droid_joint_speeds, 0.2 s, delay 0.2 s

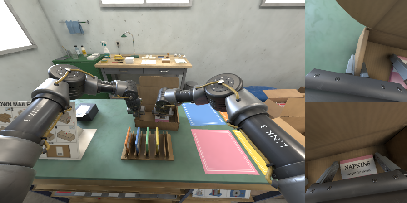R joints 98 -6 -123 73 -55 -15 -8, 670 -6 20, 53 0 -85, 0 -100 0, 110. L joints 100 17 -119 88 -58 -10 -19, 642 164 23, 36 1 -93, 1 -100 -1, 9. Torso joints 712. Base. Head 6 38. Camera 135 9 561, 78 8 -62, 10 -99 0

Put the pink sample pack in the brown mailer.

[0.32, 0.11, 0.20, 0.46, -0.28, -0.02, 0.27, 0.00, 0.00, 0.00, 0.00, 0.02, 0.00, -0.01, 0.01, 1.00, 0.001, 0.000, 0.000, 0.00, 0.00, 0.00]
